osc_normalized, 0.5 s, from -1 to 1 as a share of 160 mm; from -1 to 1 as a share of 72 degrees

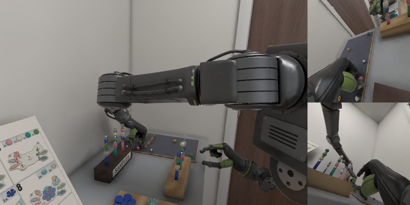R 315 137 60, 41 87 -26, 27 16 95, 15, tips 15 26 125, 15 68 125, 7 43 74, -10 40 66, -22 39 60. L 517 356 25, -1 0 -100, -16 99 0, 4, tips 15 -32 125, 16 -59 126, 6 -43 74, -10 -40 66, -21 -39 59. Base. Camera -271 478 404, 95 -23 -21, -22 -97 3

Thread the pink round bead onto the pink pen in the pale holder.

[0.000, 0.000, 0.000, 0.000, 0.000, 0.000, 0.70, 0.000, 0.000, 0.000, 0.000, 0.000, 0.000, 0.000, 0.000, 0.000, 0.000, 0.000, 0.000, 0.000, 0.000, 0.000, -0.002, 0.000, 0.032, 0.000, 0.000, 0.000, 1.00, 0.002, -0.016, -0.002, 0.003, 0.015, -0.005, 0.003, 0.001, -0.027, 0.001, -0.001, -0.028, 0.000, -0.005, -0.028, 0.000, 0.000, 0.000]
